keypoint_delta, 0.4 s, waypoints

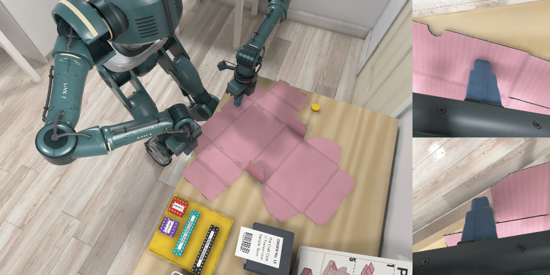R -98 854 401, 0 100 -2, 69 1 72, 0. L 82 850 592, -11 99 -11, 69 15 71, 0. Base. Camera 865, -3 88 47, 100 4 0

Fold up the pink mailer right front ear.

R501503500497500496503500503 L500510500502500505496499498 B500500500
